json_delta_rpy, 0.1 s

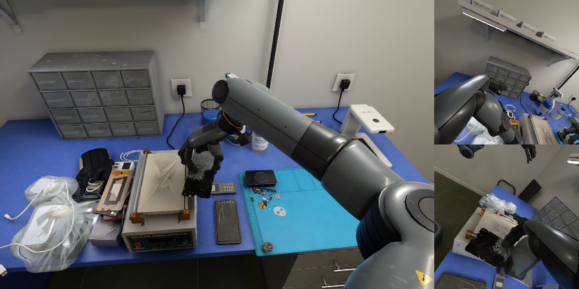R 621 -206 192, -8 1 -100, 25 97 -1, 41, tips 18 20 123, 25 66 123, 6 89 125, -13 42 57. L 578 245 392, 20 -82 -54, -96 -27 5, 96, tips 17 13 122, 29 -106 124, 6 -107 125, -18 -107 121. Camera 174 -203 659, 75 -6 -66, -8 -100 1

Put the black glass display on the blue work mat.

{"right": {"position": {"x": -3.6, "y": -21.7, "z": -3.2}, "rotation": {"roll": 0.0, "pitch": -0.1, "yaw": -2.8}, "grip": 0.27}}
